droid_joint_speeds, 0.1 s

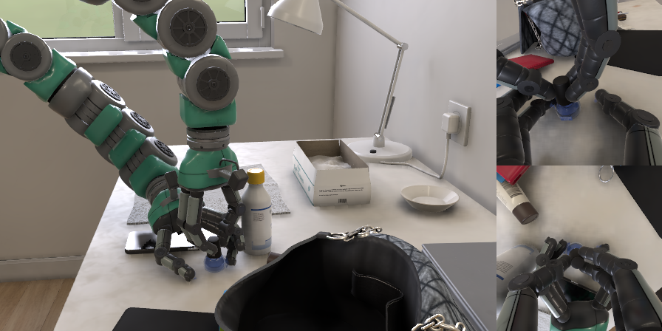R joints -21 15 30 14 -41 23 156, 661 -385 49, -1 0 -100, -97 -23 1, 8, tips 0 -18 144, 12 7 146, -12 6 146. L joints -63 26 27 13 74 19 -51, 650 -388 19, 8 -92 -38, -98 0 -22, 58, tips 0 30 146, 12 -54 147, -12 -36 147. Camera 407 -1041 390, 41 86 -30, 90 -44 -2

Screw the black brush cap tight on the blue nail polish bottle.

[0.00, 0.00, 0.00, 0.00, 0.00, 0.00, 0.00, 1.00, 0.000, 0.000, 0.000, 0.000, 0.000, 0.000, 0.000, 0.000, 0.000, 0.00, 0.00, 0.00, 0.00, 0.00, 0.00, 0.00, 0.53, 0.000, 0.000, 0.000, 0.000, 0.000, 0.000, 0.000, 0.000, 0.000]
